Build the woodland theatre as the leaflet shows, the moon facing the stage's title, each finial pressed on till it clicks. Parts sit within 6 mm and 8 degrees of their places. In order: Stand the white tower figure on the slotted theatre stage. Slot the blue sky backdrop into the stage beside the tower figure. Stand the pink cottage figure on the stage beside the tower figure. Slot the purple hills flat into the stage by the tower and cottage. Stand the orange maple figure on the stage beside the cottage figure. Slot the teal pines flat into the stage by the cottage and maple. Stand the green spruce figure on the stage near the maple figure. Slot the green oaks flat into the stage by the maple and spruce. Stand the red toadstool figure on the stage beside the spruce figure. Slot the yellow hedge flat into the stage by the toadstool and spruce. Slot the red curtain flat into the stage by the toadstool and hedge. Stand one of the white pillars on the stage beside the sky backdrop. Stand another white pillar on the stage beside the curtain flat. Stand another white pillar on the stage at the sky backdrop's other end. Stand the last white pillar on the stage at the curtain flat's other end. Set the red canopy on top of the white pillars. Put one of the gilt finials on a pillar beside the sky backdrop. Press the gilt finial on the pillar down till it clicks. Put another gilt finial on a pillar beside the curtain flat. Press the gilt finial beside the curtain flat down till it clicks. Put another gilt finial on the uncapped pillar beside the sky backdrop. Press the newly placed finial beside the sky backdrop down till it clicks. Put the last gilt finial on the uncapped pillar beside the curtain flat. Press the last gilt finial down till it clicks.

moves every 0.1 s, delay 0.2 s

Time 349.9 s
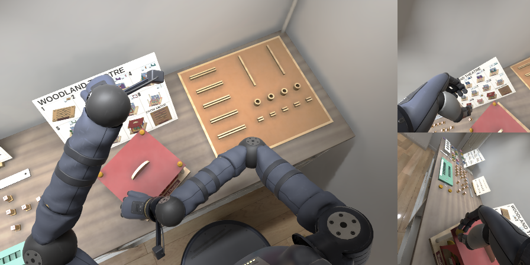C571 R453728268494599512401493507005t513537624i523557625m506558625r490543556l478542551e540708309 L450660326500600500557500418030t515476624i521431626m504431625r488430622l473428609e428651245

hold
hold
R500500500t503511496i499496499
R500495500
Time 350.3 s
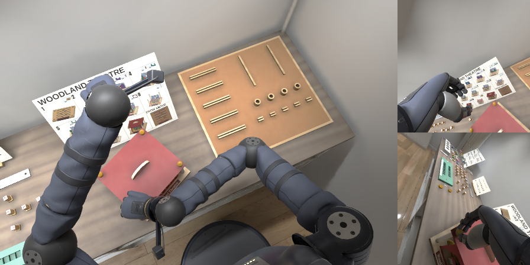C571 R453728268494599512401493507005t513537624i523557625m506558625r490543556l478542551e540708309 L450660326500600500557500418030t515476624i521431626m504431625r488430622l473428609e428651245

R500492500503500498500
R500490499506501497500t501502499m500502501
R499489497508501496500t500501500m500502502r500500501
R499490497510501495500t499495503i501500501m500502503r500497510l501497509
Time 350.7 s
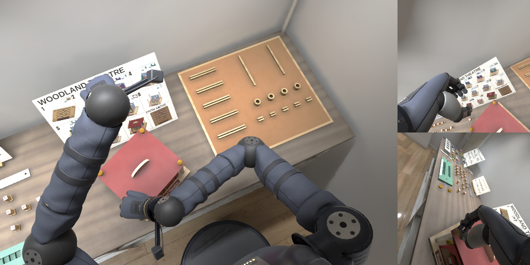C571 R453727269495599514400494507000t516544622i523554624m506551622r490543556l478542551e538707309 L450660326500600500557500418030t515476624i521431626m504431625r488430622l473428609e428651245

R499493498509501496500t499497503i501498501m500499502
R499496499505501497500t499499502m500498501
R500499500502500498500i500497500m500499500
Rt501506498i499497499m500498499l500500499
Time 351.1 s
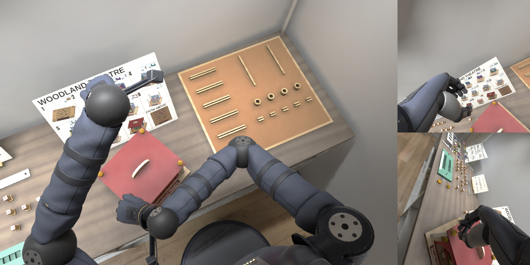C571 R453722268501596527400499508000t515540624i524554625m506554625r490540563l479539557e531701308 L450660326500600500557500418030t515476624i521431626m504431625r488430622l473428609e428650245

R501500500t501510496i499495498m500495498r500501498l500500497
Rt502513495i499494497m500494497r500500497l501500497
Rt501507498i499497499m500496499r500500497l501501497
Rt500502500i500499500m500499500r500500497l501501497
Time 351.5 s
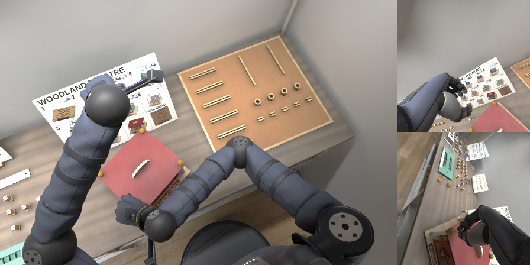C571 R453722268503596529400501508000t515543624i523552625m506552625r490540565l479539559e530700307 L450660326500600500557500418030t515476624i521431626m504431625r488430622l473428609e428650245

Rr500500497
Rr500501498l500501498
hold
Rl500501500
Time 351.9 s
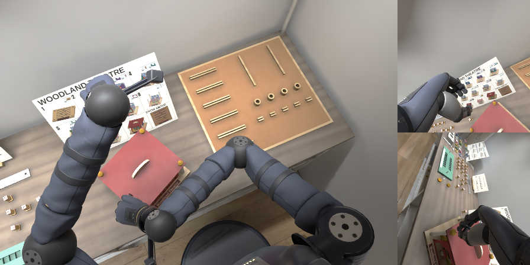C571 R453722268503596529400501508000t515543624i524552625m506551625r490540561l479540555e530700307 L450660326500600500557500418030t515476624i521431626m504431625r488430622l473428609e428650245

R500500500498500500500t500499500i500502500m500502500r500500502l500500502
R500501501496500500500t500492500i500507500m500508500r499500503
R500502502495500501500t500489500i501511500m500511500r499500504l501498504
R500502502494500501500i500509500
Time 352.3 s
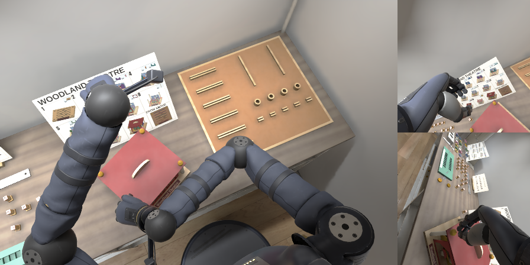C571 R453722268503596527400501508000t515542624i524552625m506552625r490541561l479541554e530701307 L450660326500600500557500418030t515476624i521431626m504431625r488430622l473428609e428650245

R501501502494500501500r500500502l500499503
R501501502494500501500r500500502
R500501501494500501500
R500501502494500501500
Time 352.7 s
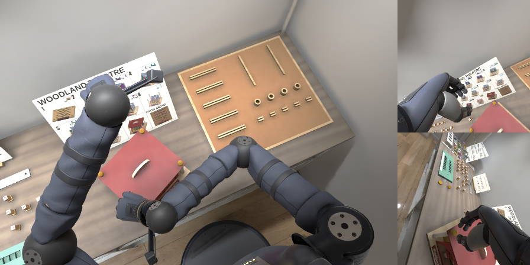C571 R453723269502598519400500508015t515532624i524562625m506562625r490541565l479539558e533703308 L450660326500600500557500418030t515476624i521431626m504431625r488430622l473428609e428650245

R500501502494500500500
R500502502494500500500
R500502502494500501500
R501502502494500501500
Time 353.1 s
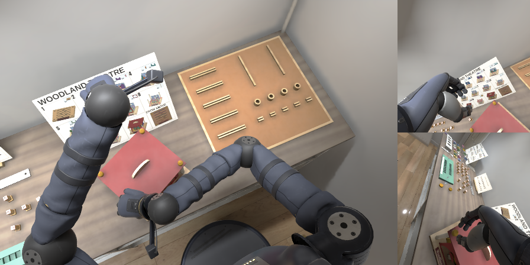C571 R453723269501599510400500508016t515532624i524562625m506563625r490541566l479539559e536705309 L450660326500600500557500418030t515476624i521431626m504431625r488430622l473428609e428651245

R501502501495500501500
R500504500497500500500
hold
R500500500
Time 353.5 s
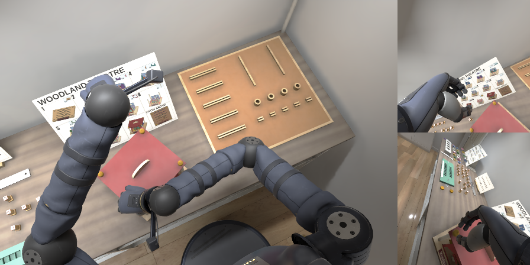C571 R453724270500600501400500508016t515532624i524562625m506563625r490541566l479539559e539708309 L450660326500600500557500418030t515476624i521431626m504431625r488430622l473428609e428651245

hold
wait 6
Rt500505500i500495500m500495500
hold
Rt500505500m500495500
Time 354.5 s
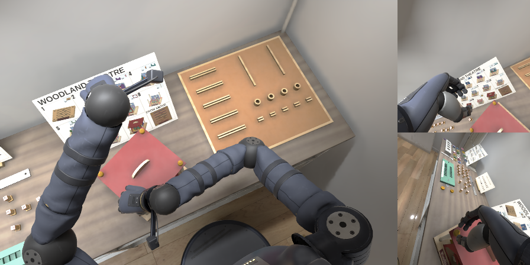C571 R453725270500600500400500508016t515532624i524562625m506563625r490541566l479539559e539708309 L450660326500600500557500418030t515476624i521431626m504431625r488430622l473428609e428651245

Ri499499500m500499500
Rt501510497i499495499m500495498r500500498l500500499
Rt500501500i500499500m500499500r500499500l501500500
R500501500t501508497i499496498m500495498r500500499l500500499
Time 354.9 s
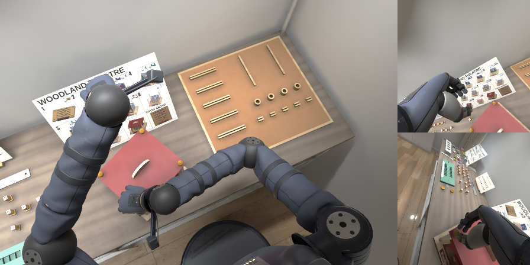C571 R453725270500600500400500508006t515537624i524558625m506558625r490541566l479539559e539708309 L450660326500600500557500418030t515476624i521431626m504431625r488430622l473428609e428651245

R500505500499500500500t499497501i500501500m500501501r500500501l500500501
R500508500t500505498i499497499m500497499r500500499l500500499
R500508500t501509497i499495499m500496498r500500497l501500497
R500506500l501501497
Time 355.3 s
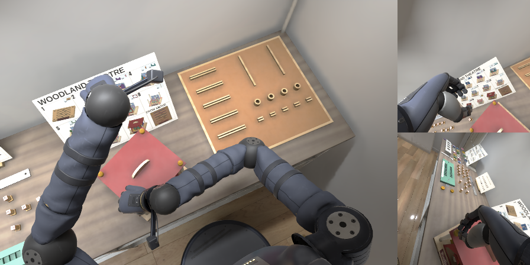C571 R453727270500600500400500508000t516542623i523555624m506554624r490540565l478539559e540709309 L450660326500600500557500418030t515476624i521431626m504431625r488430622l473428609e428651245

R501505500500500500500t500502500i500498500m499500500r500500497
R501504500t501500500r500500497l500500498
Ri500497499m500501501l500500498
Rr500501499l500500499
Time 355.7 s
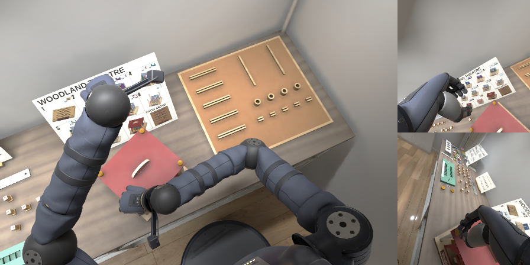C571 R453727270499600500400499508000t515544622i523555625m506553623r490540562l479540556e540709309 L450660326500600500557500418030t515476624i521431626m504431625r488430622l473428609e428650245

Rr500501501l500500501
R500505500
R500507500
R501509500r500500501l501500501
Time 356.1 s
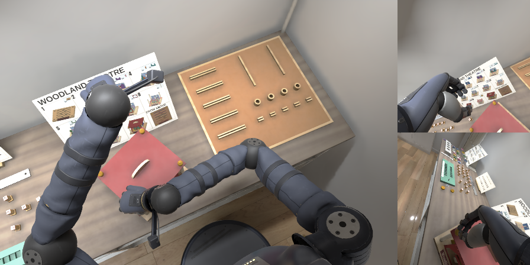C571 R453727270499600500400499508000t515543623i524555625m506553624r490541561l478540555e541710309 L450660326500600500557500418030t515476624i521431626m504431625r488430622l473428609e428651245

R501512501
R501513501
R501514501
R501514501
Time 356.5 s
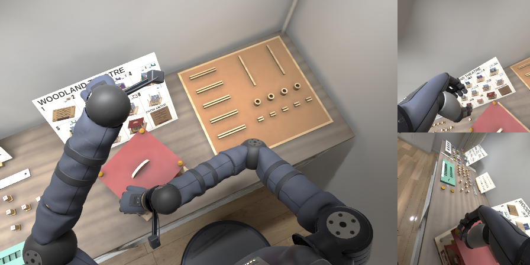C571 R453728270499600500400499508000t515541623i524556625m506551623r490541562l479540556e541710309 L450660326500600500557500418030t515476624i521431626m504431625r488430622l473428609e428650245

hold
hold
hold
hold
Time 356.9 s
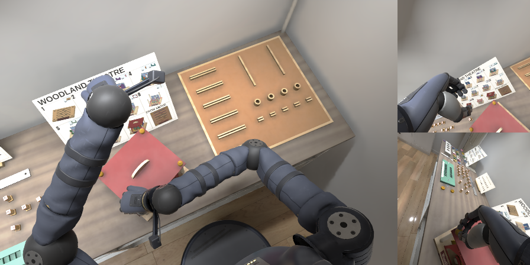C571 R453729270498600500400498508000t515540623i524556625m506551623r490541562l479540556e541710308 L450659326500600500557500418030t515476624i521431626m504431625r488430622l473428609e428651245

R501509501
R501504500
R500499500
R500495500t501503499i499497499m500501500
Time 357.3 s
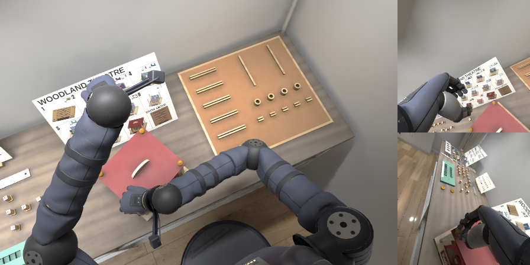C571 R453729270498600500400498508000t515540623i524556625m506551623r490541562l479540556e541710309 L450660326500600500557500418030t515476624i521431626m504431625r488430622l473428609e428651245

Rt500501500i500499500
R501498499t500498500i501502500
Rt499491501i501508501m500507501r500500501l500500501
Rt500491501i500507500m500509501r500500502l500500502
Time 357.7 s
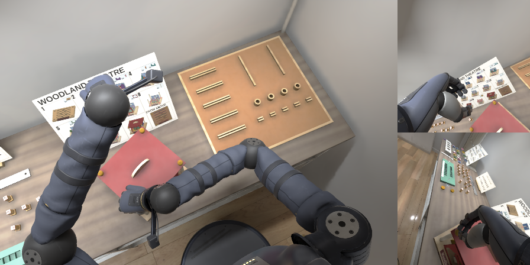C571 R453727270500600500400500508000t516542623i524554625m506553623r490541562l479540556e540709309 L450660326500600500557500418030t515476624i521431626m504431625r488430622l473428609e428651245

Rt500492501
Ri499502500m500505501r500500502
Rl500500501
hold
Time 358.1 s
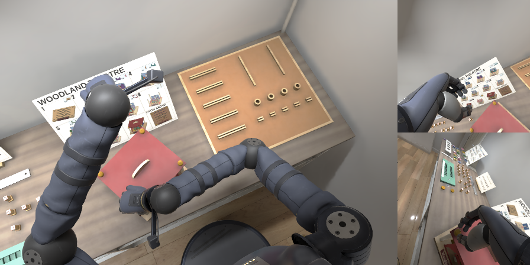C571 R453727270500600500400500508013t515533624i524562625m506561624r490541564l479540558e540709309 L450660326500600500557500418030t515476624i521431626m504431625r488430622l473428609e428650245

R500503500r500499501
R500507500l500499501
R500509499
R499508498
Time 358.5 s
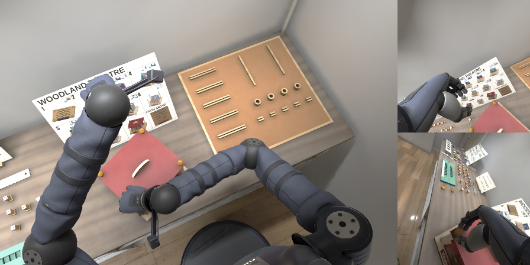C571 R453728270500600500400500508015t515532624i524562625m506562625r490540566l478539559e541710308 L450660326500600500557500418030t515476624i521431626m504431625r488430622l473428609e428650245

R499505498
hold
hold
hold
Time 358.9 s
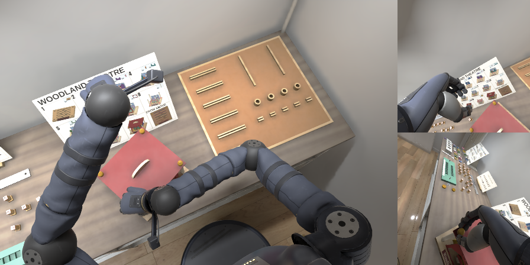C571 R453731269500600500400500508016t515532624i524562625m506562625r490540566l478539560e541711308 L450660326500600500557500418030t515476624i521431626m504431625r488430622l473428609e428650245

Rt500504500i500495500m500496500
hold
Ri500495500m500496500
Rt500502500i500499500m500500499
Rt501507498i499498499m500498499r500500499l501500499
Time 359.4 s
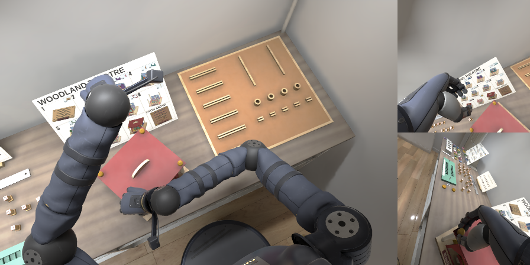C571 R453731269500600500400500508012t515533624i524560626m506560625r490540566l478539560e541711308 L450660326500600500557500418030t515476624i521431626m504431625r488430622l473428609e428650245

Rt501512496i499496498m500496498r500500497l501501497
R500499500t501513496i499494498m500494498
R500498500t501512496i499493498r500500497
R500497500m500493498r500500497l501500498
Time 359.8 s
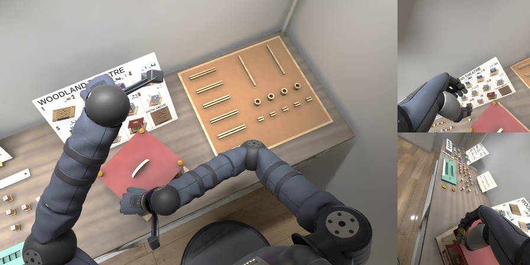C571 R453731269500600500400500508010t515534624i524559625m506560625r490540564l479539558e541711308 L450660326500600500557500418030t515476624i521431626m504431625r488430622l473428609e428650245

R500496500l501500498
Rr500500497l500500498
Rt501512496r500500497l500500498
hold
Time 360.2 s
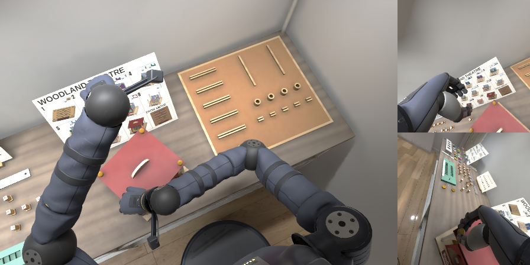C571 R453730269500600500400500508009t515534624i524559625m506559625r490540561l479540555e541711308 L450660326500600500557500418030t515476624i521431626m504431625r488430622l473428609e428650245

Rr500501497l500501498
hold
R501499500
Rr499501499l500501498
hold
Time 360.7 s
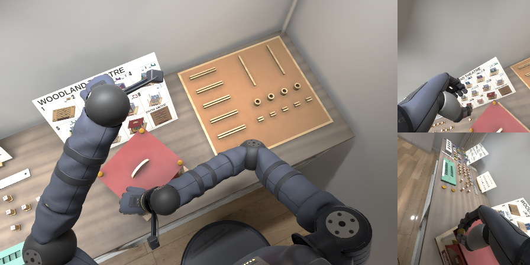C571 R453730269500600500400500508009t515534624i524559625m506559625r490541557l479541553e541711308 L450660326500600500557500418030t515476624i521431626m504431625r488430622l473428609e428650245

hold
R500501500r500502499
R500502500
R500503500
R500503500t501509497i499495498m500496498
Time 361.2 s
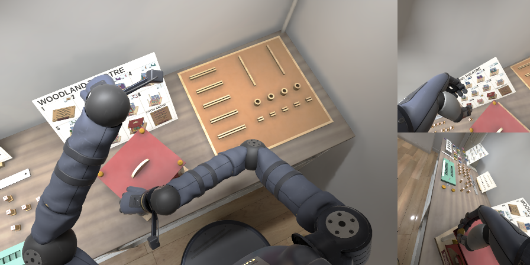C571 R453730269500600500400500508009t515534624i524559625m506559625r490542556l478541551e541711308 L450660326500600500557500418030t515476624i521431626m504431625r488430622l473428609e428650245

Rt500503499i500498499m500498499
Rt500499500i500501500m500501500r500499500
Rt500498500i500503500m500502500
Rt500497500i500504500m500504500
hold
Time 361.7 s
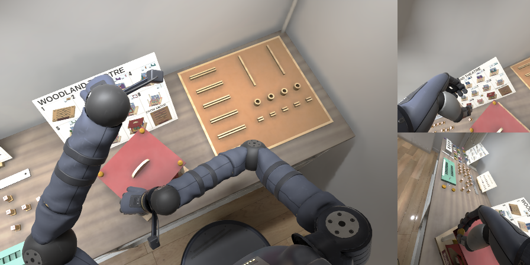C571 R453731269500600500400500508012t515533624i524559625m506560625r490542556l478541551e541711308 L450660326500600500557500418030t515476624i521431626m504431625r488430622l473428609e428650245

Ri500502500
Ri500502500r500498503l501498502
Rr500499506l500498505
Rr500499505
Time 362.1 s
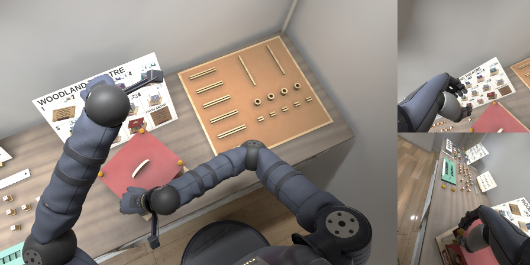C571 R453731269500600500400500508018t515530624i524563625m507564625r490542556l478541551e541711308 L450660326500600500557500418030t515476624i521431626m504431625r488430622l473428609e428651245

hold
Rr500500502l500501503
Rr500500502
Rr500500502l500500502
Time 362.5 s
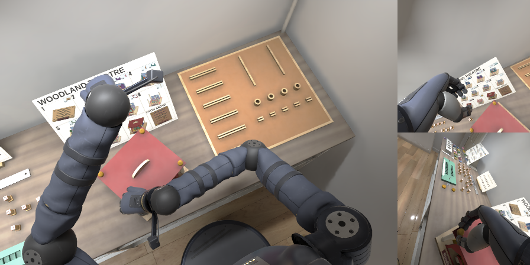C571 R453731269500600500400500508019t515530624i524564625m507564625r490541561l478539556e541711308 L450660326500600500557500418030t515476624i521431626m504431625r488430622l473428609e428651245

R500495499i499500500r500500502l501500501
R501489499t500495500i499504500m500505500r500500502l501500501
R502481498t500489500i500510500m500511500r500500502l501500501
R505475496m500510500r500500502
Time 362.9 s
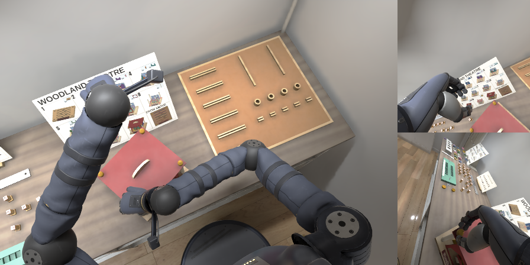C571 R453728269500600500400500508020t515529624i524565625m507565625r490540564l479540558e540710308 L450660326500600500557500418030t515476624i521431626m504431625r488430622l473428609e428650245

R513471490l500499501
R519470484e493486505
R521472482e493477511
R519476484e494470514
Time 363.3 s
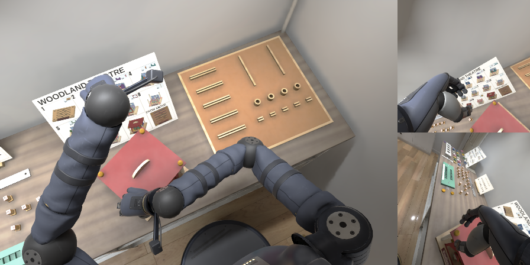C571 R457718266500600500400500508039t515520624i524574625m507574625r490540566l479539559e538707309 L450660326500600500557500418030t515476624i521431626m504431625r488430622l473428609e428651245

R513483489e496475511
R508490494e498484507
R504496497e499492503
R501499499
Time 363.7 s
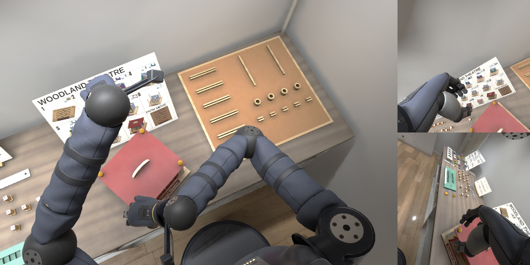C571 R464709260500600500400500508040t515519624i524574625m507574625r490540566l479539559e535695314 L450660326500600500557500418030t515476624i521431626m504431625r488430622l473428609e428651245

hold
hold
hold
hold
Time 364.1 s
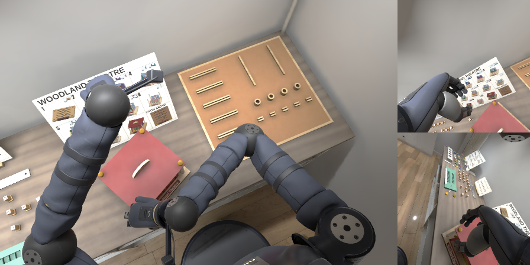C571 R465708260500600500400500508040t515519624i524574625m507574625r490540566l479539559e535694315 L450660326500600500557500418030t515476624i521431626m504431625r488430622l473428609e428650245

hold
hold
hold
hold
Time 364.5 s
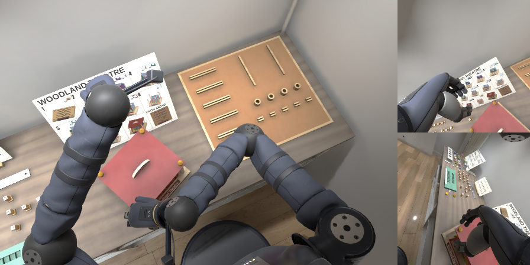C571 R464708260500600500400500508040t515519624i524574625m507574625r490540566l479539559e535694315 L450660326500600500557500418030t515476624i521431626m504431625r488430622l473428609e428650245

hold
hold
hold
hold
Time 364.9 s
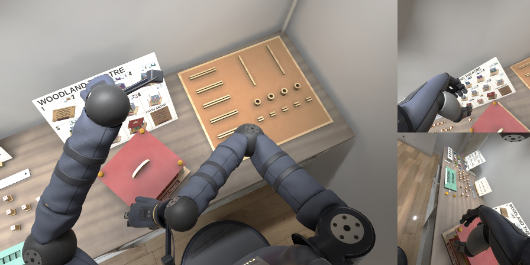C571 R464708260500600500400500508040t515519624i524574625m507574625r490540566l479539559e535694315 L450660326500600500557500418030t515476624i521431626m504431625r488430622l473428609e428650245

done
